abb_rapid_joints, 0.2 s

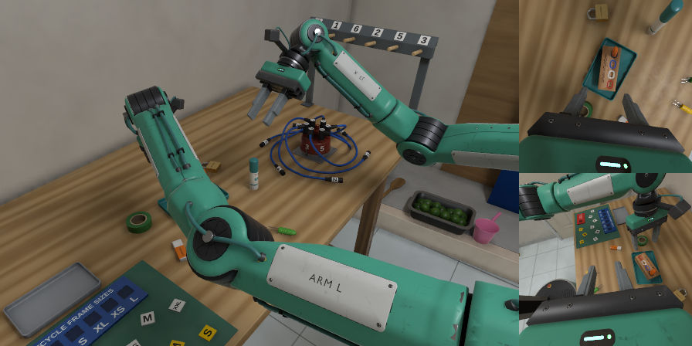R joints 66 7 -29 74 -100 96 -41, 697 21 283, -2 77 -64, 100 2 -1, 36. L joints 78 12 -51 39 65 -89 123, 845 164 133, 15 -26 -95, -97 -24 -8, 67. Torso joints 579. Camera 180 559 648, 57 -59 -57, -72 -70 0
T_ROB_R: MoveAbsJ [66.5,7.1,-28.6,73.8,-100.4,95.8,-40.6], vmax, fine, tool0;
T_ROB_R: g_MoveTo 35.7;
T_ROB_L: MoveAbsJ [78.0,12.2,-50.8,39.0,65.1,-88.6,122.9], vmax, fine, tool0;
T_ROB_L: g_MoveTo 67.5;
Set_torso [579.0];

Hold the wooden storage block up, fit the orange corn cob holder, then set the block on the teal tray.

T_ROB_L: MoveAbsJ [78.5,12.3,-50.6,39.0,65.2,-89.3,122.9], vmax, fine, tool0;
